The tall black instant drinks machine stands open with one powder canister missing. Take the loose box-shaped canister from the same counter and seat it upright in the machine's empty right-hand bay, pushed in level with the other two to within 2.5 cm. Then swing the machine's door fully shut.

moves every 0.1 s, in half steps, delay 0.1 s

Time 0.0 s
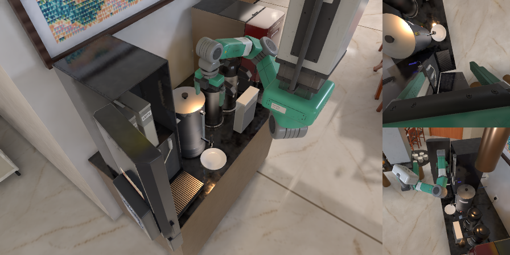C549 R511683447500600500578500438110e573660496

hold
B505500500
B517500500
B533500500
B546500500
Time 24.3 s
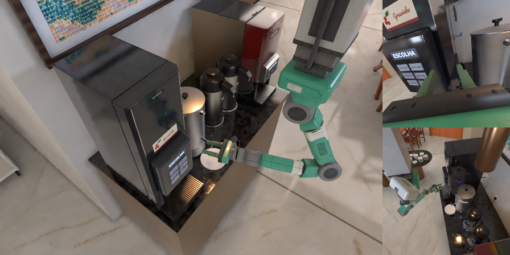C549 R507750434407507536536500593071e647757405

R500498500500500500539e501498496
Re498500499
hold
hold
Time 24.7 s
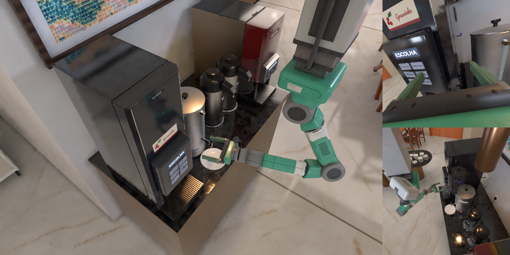C549 R507750434407507536536500593110e647756404

hold
hold
hold
hold
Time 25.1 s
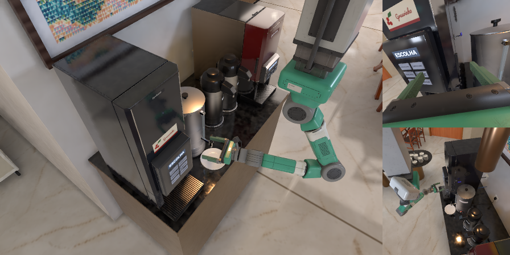C549 R507750434407507536536500593110e647756404

hold
hold
hold
hold
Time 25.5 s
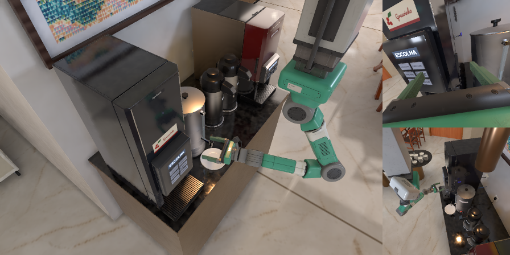C549 R507750434407507536536500593110e647756404

done
